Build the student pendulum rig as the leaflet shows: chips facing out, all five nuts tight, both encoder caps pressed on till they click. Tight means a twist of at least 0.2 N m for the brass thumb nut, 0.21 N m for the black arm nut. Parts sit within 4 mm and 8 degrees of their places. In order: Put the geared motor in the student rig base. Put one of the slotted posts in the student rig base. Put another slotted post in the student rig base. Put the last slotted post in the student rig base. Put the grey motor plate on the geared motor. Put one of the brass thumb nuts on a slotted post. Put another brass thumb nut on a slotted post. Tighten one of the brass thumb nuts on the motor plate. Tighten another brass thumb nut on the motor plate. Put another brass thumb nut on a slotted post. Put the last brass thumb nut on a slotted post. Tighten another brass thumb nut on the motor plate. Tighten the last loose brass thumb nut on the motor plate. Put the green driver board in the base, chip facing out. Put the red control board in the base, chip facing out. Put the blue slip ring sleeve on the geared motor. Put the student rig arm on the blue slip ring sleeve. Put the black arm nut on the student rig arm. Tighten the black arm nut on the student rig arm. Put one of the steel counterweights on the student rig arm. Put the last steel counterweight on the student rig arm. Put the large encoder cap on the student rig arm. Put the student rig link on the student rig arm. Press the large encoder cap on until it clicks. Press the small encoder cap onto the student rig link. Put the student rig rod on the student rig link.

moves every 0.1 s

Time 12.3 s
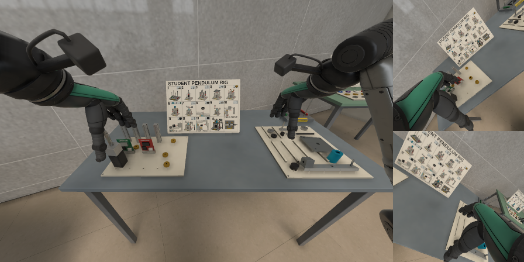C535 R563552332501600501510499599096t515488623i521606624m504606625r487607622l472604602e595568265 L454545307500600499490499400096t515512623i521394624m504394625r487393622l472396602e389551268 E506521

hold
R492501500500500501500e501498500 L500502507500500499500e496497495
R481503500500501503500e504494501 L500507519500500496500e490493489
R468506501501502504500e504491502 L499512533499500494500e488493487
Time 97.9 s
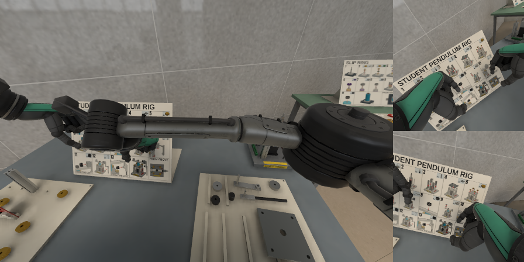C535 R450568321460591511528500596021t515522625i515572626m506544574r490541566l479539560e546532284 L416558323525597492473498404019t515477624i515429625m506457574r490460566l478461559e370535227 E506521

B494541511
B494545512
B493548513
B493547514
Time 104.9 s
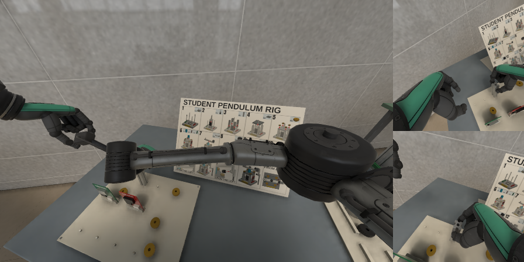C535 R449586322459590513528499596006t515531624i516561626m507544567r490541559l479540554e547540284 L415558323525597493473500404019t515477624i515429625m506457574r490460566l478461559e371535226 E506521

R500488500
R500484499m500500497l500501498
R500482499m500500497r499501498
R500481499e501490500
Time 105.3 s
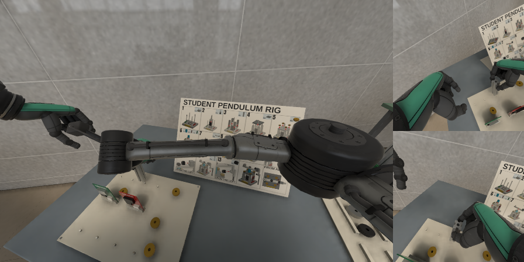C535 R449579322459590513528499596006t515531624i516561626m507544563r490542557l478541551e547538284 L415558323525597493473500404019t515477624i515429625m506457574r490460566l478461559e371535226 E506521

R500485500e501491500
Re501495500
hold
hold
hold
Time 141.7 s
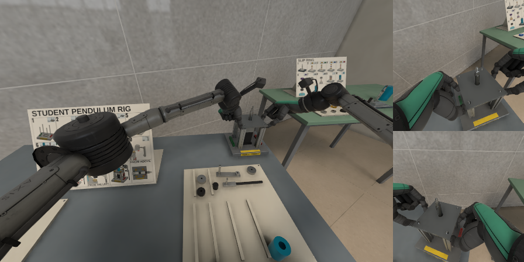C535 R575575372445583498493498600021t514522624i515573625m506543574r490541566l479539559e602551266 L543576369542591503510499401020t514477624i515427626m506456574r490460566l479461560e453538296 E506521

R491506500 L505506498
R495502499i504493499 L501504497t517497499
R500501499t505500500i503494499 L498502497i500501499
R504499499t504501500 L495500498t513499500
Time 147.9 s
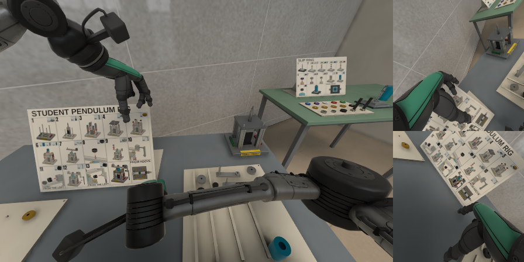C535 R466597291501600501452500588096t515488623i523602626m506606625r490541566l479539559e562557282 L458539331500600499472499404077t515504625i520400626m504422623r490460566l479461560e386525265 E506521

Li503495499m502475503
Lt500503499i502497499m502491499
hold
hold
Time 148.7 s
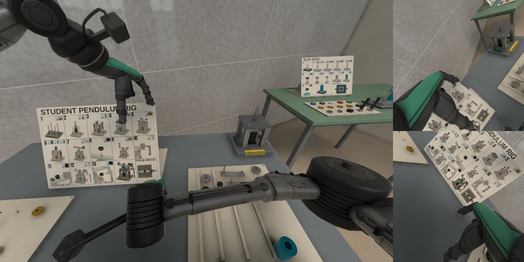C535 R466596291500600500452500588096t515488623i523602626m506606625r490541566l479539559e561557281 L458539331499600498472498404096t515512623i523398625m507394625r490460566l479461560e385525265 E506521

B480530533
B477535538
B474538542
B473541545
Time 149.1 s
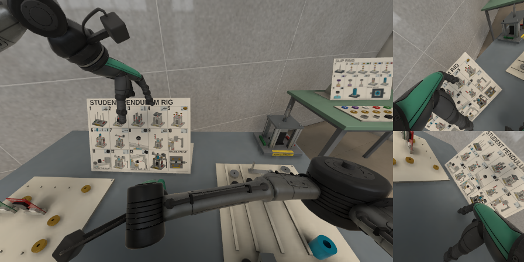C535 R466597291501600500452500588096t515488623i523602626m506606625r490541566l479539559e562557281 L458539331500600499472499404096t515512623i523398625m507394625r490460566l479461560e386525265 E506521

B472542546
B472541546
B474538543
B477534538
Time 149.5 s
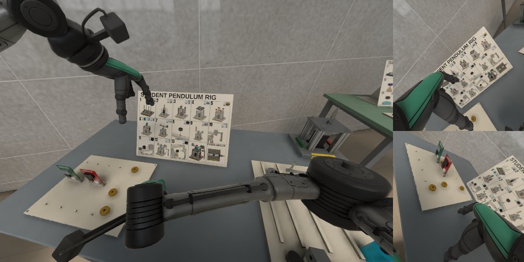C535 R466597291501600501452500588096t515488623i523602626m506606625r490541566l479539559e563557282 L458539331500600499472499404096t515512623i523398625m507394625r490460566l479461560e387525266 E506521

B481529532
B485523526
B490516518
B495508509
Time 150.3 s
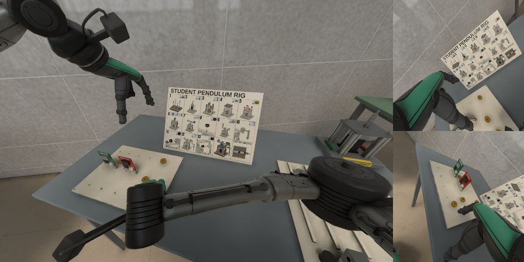C535 R466597291501600501452500588096t515488623i523602626m506606625r490541566l479539559e562557281 L458539331500600499472499404096t515512623i523398625m507394625r490460566l479461560e386525265 E506521

hold
hold
R499496500t500507501i501500500m500497500 L502512504t500492501i500501500m500503500
R498494500500499501500t500513501i501494499m500491500 L502525507t500486501i500507500m500509500
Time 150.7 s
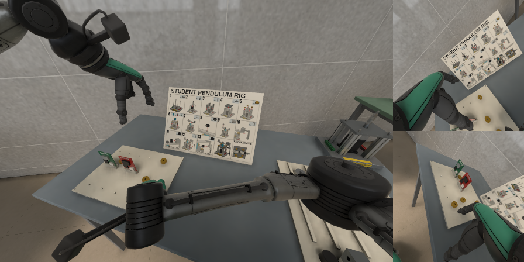C535 R466596291501600501452500588096t515490623i523601626m506606625r490541566l479539559e562557282 L459541331500600499472499404096t515510623i523399626m507394625r490460566l479461560e386526266 E506521

R498495500t500516501i500491499m500487500 L501538511t500484501i500509500m500513500
Rt500513500i500492499m500487500 L501545514t500486500i500507499m500513500
R500499499t500513500i500491500m500487500 L502550515501500500500t500486500i500508499m500512500
Rt500514500i500487500m500488500 L503551515t500486500i500510499m500512500
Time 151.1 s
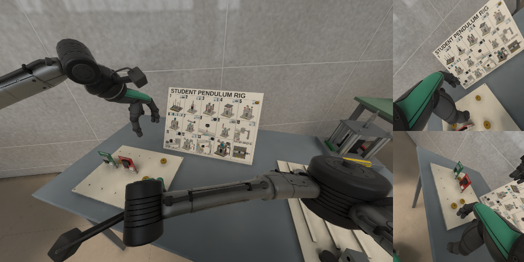C535 R465595291500600501451499587067t515508624i524590625m506589625r490541566l479539559e562556282 L459559337500600499472499404066t515491624i523410626m507410625r490460566l479461560e385532265 E506521

Rt500508500i500488500m500488500 L503551515501499500500t500494500i501511500m500512500e500511501
Rt500504500i500488500m500488500 L502551515t500496500i501512500m500512500
Rt500502500i500495500m500495500 L502550515t500498500i500505500m500505500
Rt500502500i500496500m500496500 L502549513i500505500m500505500
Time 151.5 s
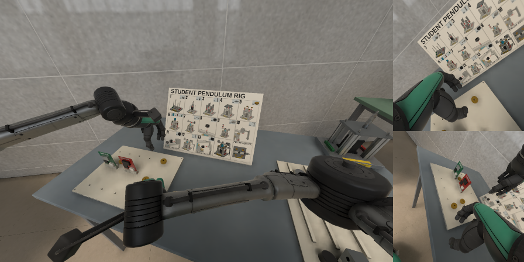C535 R465595291500600501451499587044t515517624i524575625m506575625r490541566l479539559e562556282 L460581343500600499472499404044t515483624i524423625m506424625r490460566l479461560e386538267 E506521

Rt500503500i500498500 L502542510t500497500i500504500m500502500
Rt500501500m500499500 L501532506t500499500i500502500l500500499
Rt500506499i500496499m500497499r500500499l500500499 L500517502t500493499i499504499m500504499r500500499l500500498
Rt500501500i500499500m500499500r500499500l500500501 Lt499500500i500501500m500501500r500500501l501500500
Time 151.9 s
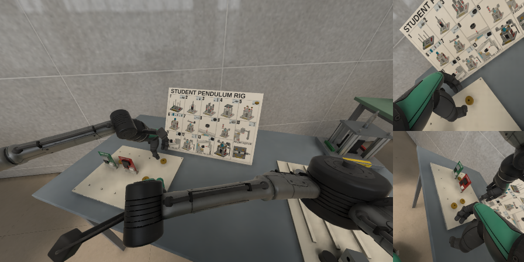C535 R465595291500600501451500587038t515520624i524573625m506574625r490541566l479539559e562556282 L461595346500600499472499404038t515480624i524427625m506427625r490460565l478461559e388542268 E506521

Rt500506499i500497499m500497499r500500499l500500499 Lt500495500i500503500m500503500r499500500l501500500
Rt500499501i500502501m500501501r500500501l500500501 Lt500502501i500499501m500498501r500500501l500500501
R500500500
hold
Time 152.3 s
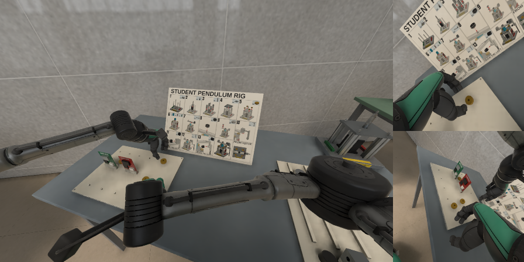C535 R465595291500600501451500587038t515520625i524574626m506573625r491540566l479539560e562556282 L461595346500600500472499404037t515479625i523427626m506427626r490460566l478461560e387542268 E506521

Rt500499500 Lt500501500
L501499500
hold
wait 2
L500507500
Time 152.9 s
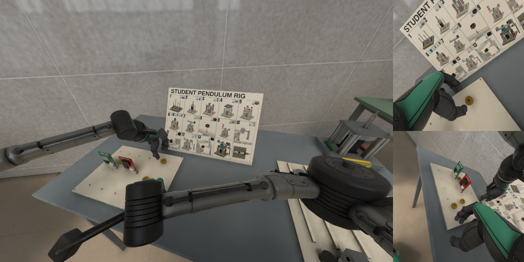C535 R465595291500600501451500587038t515520625i524574626m506573625r490540566l479539560e562556282 L461595346500600500472500404038t515480625i523427626m506427626r491460566l478461560e388542268 E506521

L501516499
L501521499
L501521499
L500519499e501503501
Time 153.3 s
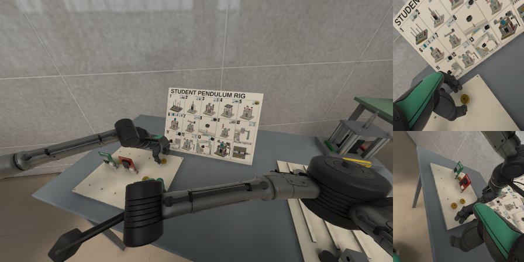C535 R465595291500600501451500587038t515520625i524574626m506573625r490540566l479539560e562556282 L461603346500600499472499404038t515480625i523427626m506427626r491460566l478461560e388545269 E506521

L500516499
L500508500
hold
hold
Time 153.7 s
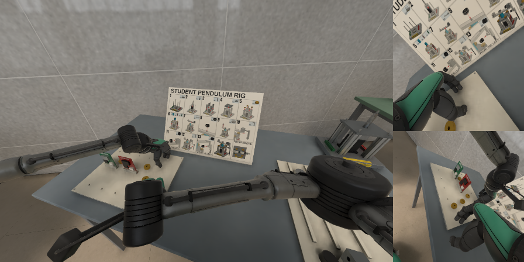C535 R465595291500600501451499587038t515520625i524574626m506573625r490540566l479539560e562556282 L461607346500600500472499404038t515480625i523427626m506427626r491460566l478461560e388545269 E506521

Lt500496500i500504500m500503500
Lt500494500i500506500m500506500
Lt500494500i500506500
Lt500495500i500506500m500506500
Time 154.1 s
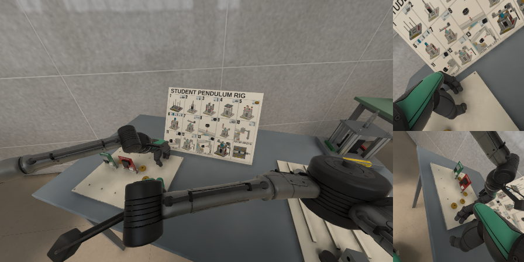C535 R465595291500600501451499587038t515520625i524574626m506573625r490540566l479539560e562556282 L461607346500600500472499404027t515475625i523432626m506432626r491460566l478461560e388545269 E506521

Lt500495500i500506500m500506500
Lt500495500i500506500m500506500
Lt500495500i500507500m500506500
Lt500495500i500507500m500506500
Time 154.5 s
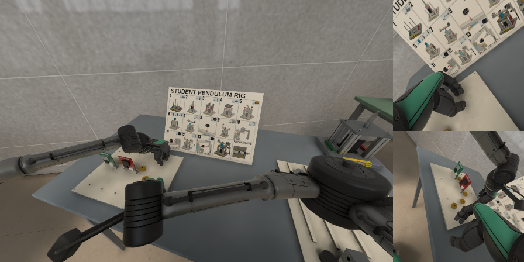C535 R465595291500600501451499587038t515520625i524574626m506573625r490540566l479539560e562556282 L461607346500600500472500404014t515469625i523440626m506439626r491460566l478461560e388545269 E506521

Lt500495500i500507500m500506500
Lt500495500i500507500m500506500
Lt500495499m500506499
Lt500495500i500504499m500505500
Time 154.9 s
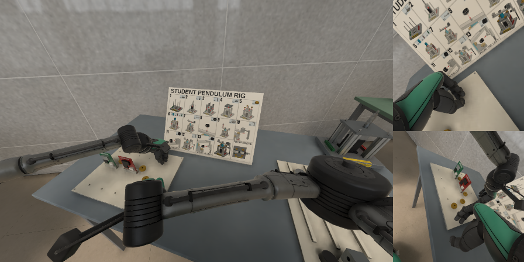C535 R465595291500600501451499587038t515520625i524574626m506573625r490540566l479539560e562556282 L461607346500600500472500404000t515463625i524448626m506447626r491460566l478461560e388545269 E506521

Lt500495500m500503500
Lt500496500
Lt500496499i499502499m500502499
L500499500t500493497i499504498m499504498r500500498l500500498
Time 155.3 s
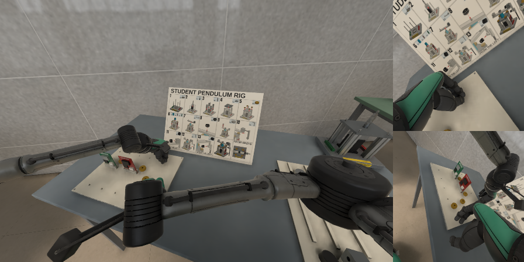C535 R465595291500600501451499587038t515520625i524574626m506573625r490540566l479539560e562556282 L461607346500600500472500404000t515459625i524450625m507449626r491460566l478461560e388545269 E506521

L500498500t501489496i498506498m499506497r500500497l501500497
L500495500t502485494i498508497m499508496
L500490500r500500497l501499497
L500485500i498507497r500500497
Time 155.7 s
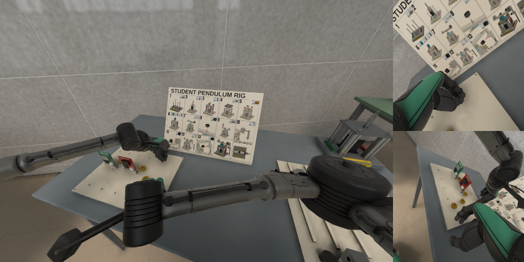C535 R465595291500600501451500587038t515520625i524574626m506573625r490540566l479539560e562556282 L461604346500600500472500404000t515457624i524451625m506451625r491460562l479460556e388545269 E506521

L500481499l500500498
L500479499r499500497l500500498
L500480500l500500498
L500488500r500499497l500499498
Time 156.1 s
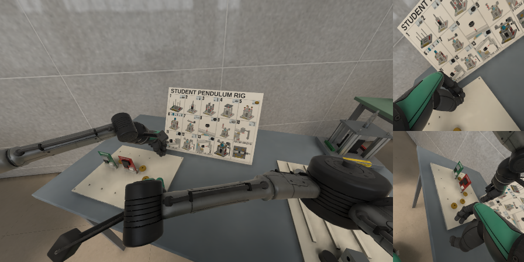C535 R465595291500600501451499587038t515520625i524574626m506573625r490540566l479539560e562556282 L461596346500600500472500404000t515457624i523450625m506451625r490460559l479460553e388543268 E506521

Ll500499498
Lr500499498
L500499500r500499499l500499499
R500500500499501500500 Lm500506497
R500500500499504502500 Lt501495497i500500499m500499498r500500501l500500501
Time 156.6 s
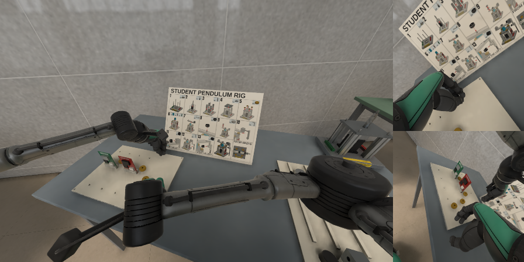C535 R465595291500600500452500587038t515520625i524574626m506573625r490540566l479539560e562556282 L461595346500600500472500404000t515457624i523450625m506451625r490459557l478458551e388542268 E506521

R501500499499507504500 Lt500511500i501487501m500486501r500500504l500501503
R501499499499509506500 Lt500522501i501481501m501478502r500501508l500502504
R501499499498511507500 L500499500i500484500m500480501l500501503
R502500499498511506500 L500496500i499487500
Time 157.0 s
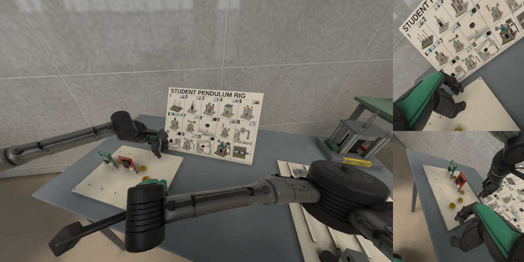C535 R465595291492600498463499593038t515520625i524574626m506573625r490540566l479539560e563559281 L461595346500600500472499404027t515475624i524434626m507431626r491460564l478460555e388542268 E506521

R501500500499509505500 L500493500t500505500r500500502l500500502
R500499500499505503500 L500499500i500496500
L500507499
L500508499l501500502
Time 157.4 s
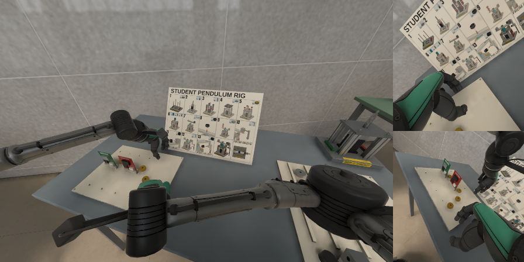C535 R465595291487599497471499596038t515520625i524574626m506573625r490540566l479539560e563561280 L461595346500600500472499404037t515479624i524427626m506427625r491460566l478460557e388543268 E506521

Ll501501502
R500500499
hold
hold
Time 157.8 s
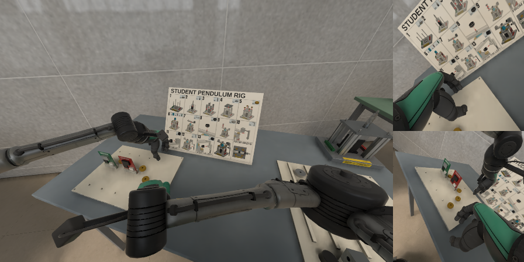C535 R465595291487599498471499596038t515520625i524574626m506573625r490540566l479539560e563561280 L461596346500600500472499404037t515480624i524427626m506427625r491460566l479461559e388543268 E506521

hold
R510500508501497498500 L497498494500504499500
R520500516502493496500 L493497486500509499500
R529499523502490494500e532487498 L489496479500513500500
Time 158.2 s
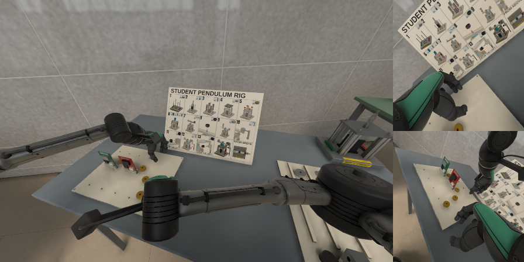C535 R471595295491600499465498594038t515520625i524574626m506573625r490540566l479539560e567560280 L459595342501600500464500407037t515480624i524427626m506427625r491460566l479461559e385542265 E506521

R534499526502488493500 L487495475499516500500
R531499526502489494500 L486494472499518500500
R525500520502491495500 L485494471499519500500
R514500511 L485495472499519500500
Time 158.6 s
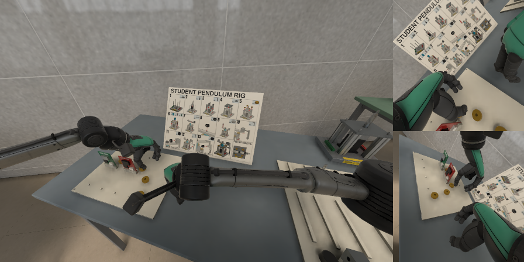C535 R483595305500600501452499587038t515520625i524574626m506573625r490540566l479539560e580555278 L453593330500600499441499419037t515480624i524427626m506427625r491460566l479461559e378540254 E506521

L486497474499517500500
L489505479499513500500
L493511486499509500500
R500500500 L497509494
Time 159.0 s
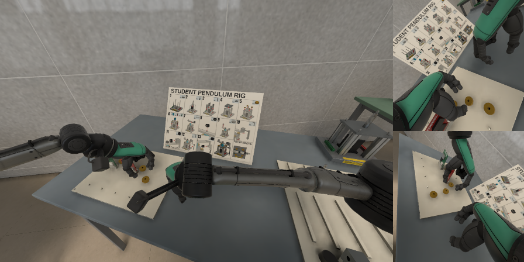C535 R484595305500600501452499587038t515520625i524574626m506573625r490540566l479539560e581555277 L449595323500600498428499430037t515480624i524427626m506427625r491460566l479461559e375539245 E506521

L499504498
hold
hold
L500511499
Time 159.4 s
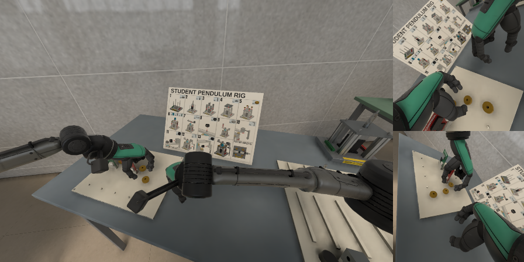C535 R484595305500600501452499587038t515520625i524574626m506573625r490540566l479539560e581555277 L449596322500600498428499430037t515480624i524427626m506427625r491460566l479461559e375539245 E506521

L500523499501501500500
L500527499
L499522499
L499513499
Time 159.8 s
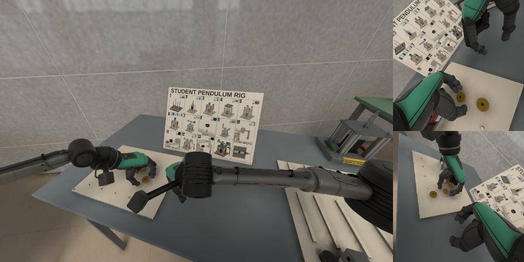C535 R484595305500600501452499587038t515520625i524574626m506573625r490540566l479539560e581555277 L449606322500600498428499431037t515480624i524427626m506427625r491460566l479461559e375541245 E506521

L500504500
hold
Lt500497500i500504500m500503500
Lt500495500i500506500m500505500
Lt500495500i500506500m500505500
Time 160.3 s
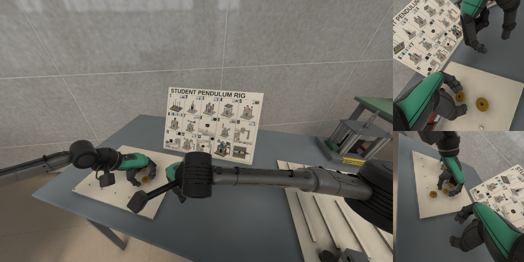C535 R484595305500600501452499587038t515520625i524574626m506573626r490540566l479539560e581555277 L449607322500600499428499431032t515477624i524430626m506430625r491460566l479461559e375541246 E506521

Lt500495500i500506500m500505500
Lt500496500i500506500m500505500
Lt500496500i500506500m500505500
Lt499496500i500506500m500505500
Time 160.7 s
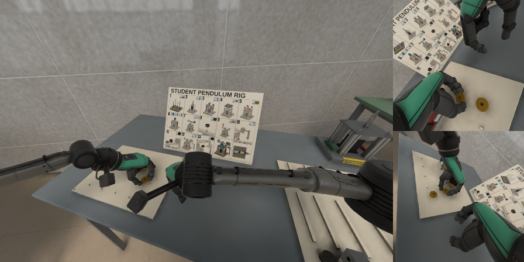C535 R484595305500600501452499587038t515520625i524574626m506573625r490540566l479539560e581555277 L449607322500600499428499431021t515472625i524437626m506436626r491460566l479461559e375541246 E506521

Lt500499500i500502500m500501500
L500499500t500493498i499504498m500502498r499500499
L500495500t501487496i498506497m500505497r500500497l500500498
L500490500t502483495i498508497m500507497r500500497l501500497
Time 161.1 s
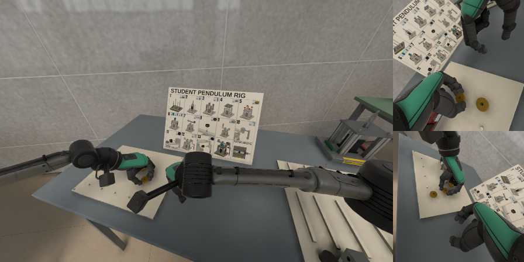C535 R484595305500600501452499587038t515520625i524574626m506573625r490540566l479539560e581555277 L449606322500600499428499431018t515471624i524439625m506437625r490460565l479461559e375541245 E506521

L500484499r500500497
L500481499m500508498r500500497l501499497
L500479500r500500497
L500480500r500500497l500500498
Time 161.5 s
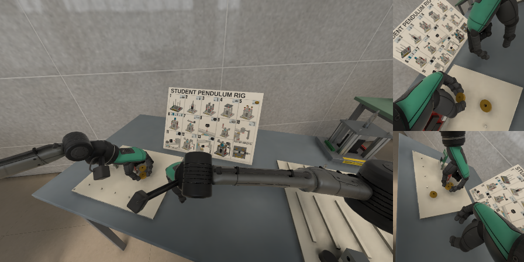C535 R484595305500600501452499587038t515520625i524574626m506573626r490540566l479539560e581555277 L449599322500600499428499431017t516470624i524439625m507437625r490460561l479460555e375540244 E506521

L501487500m499507497r500500497l500500498
hold
hold
Lt501485496r499499498l500499499
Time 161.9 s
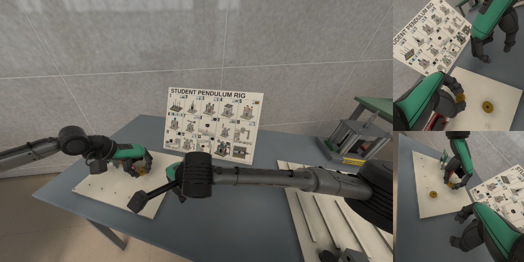C535 R484595305500600501452499587038t515520625i524574626m506573625r490540566l479539560e581555277 L449595322500600499428499431017t516470624i524439625m506438625r491460558l479460553e375539244 E506521

R499499500 L499498500
R490498501 L495489500
R480497502 L490477501r500498499l500499499
R469496503 L482467502
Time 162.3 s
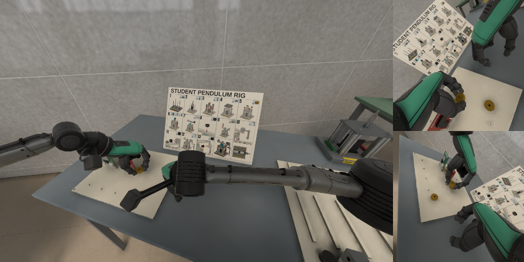C535 R479594306500600501452499587038t515520625i524574626m506573625r490540566l479539560e577555279 L447591322500600499428499431017t516470624i524439625m506438625r490459557l478459552e374538243 E506521

R462495503e463494511 L475463503
R457494504 L464470504
R456493504 L455481504
R457495504e457491505 L451492505
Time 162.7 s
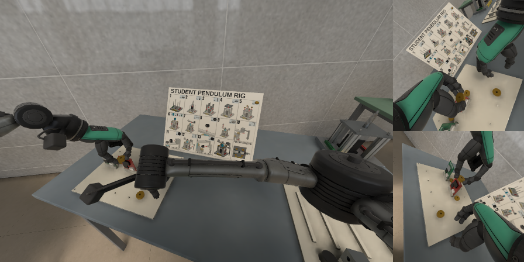C535 R462592308500600501452500587038t515520625i524574626m506573626r490540566l479539560e559553283 L432579324500600499428499431017t516470624i524439625m506438625r490458556l478458551e373536236 E506521

R460497504501500500500e462483504 L452500505
R471504503e473488501 L460505504
R484510502e485498499 L470507503t500485496r500499499
R494509501 L484504501
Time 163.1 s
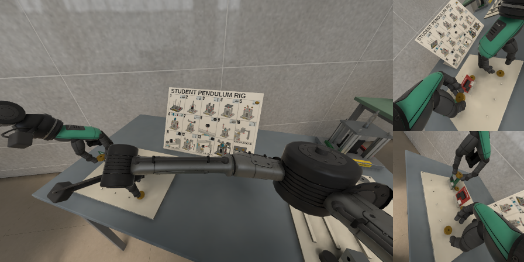C535 R450594309501600501452499587038t515520625i524574626m506573626r490540566l479539560e547549283 L416580326500600499428499431017t516470624i524439625m505438625r490457556l478458551e372535232 E506521

hold
L500499500
hold
hold
hold
